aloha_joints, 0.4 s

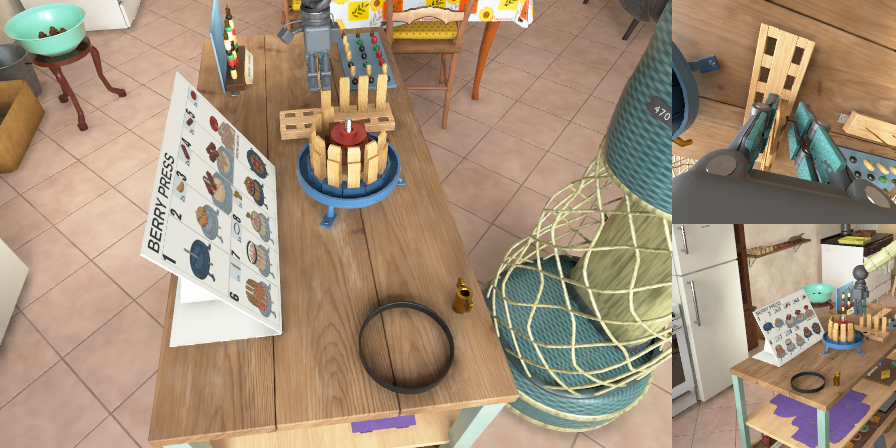R joints 146 55 10 108 -67 -56 37, 652 -500 119, -1 0 -100, -21 -98 0, 25. Torso joints 646. Base. Camera 908 414 726, -19 -61 -77, -95 32 -1
[2.547, 0.952, 0.179, 1.891, -1.176, -0.982, 0.652, 0.22, 0.646, 0.000, 0.000, 0.000]

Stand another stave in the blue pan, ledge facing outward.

[2.544, 0.952, 0.178, 1.891, -1.177, -0.978, 0.653, 0.00, 0.646, 0.000, 0.000, 0.000]
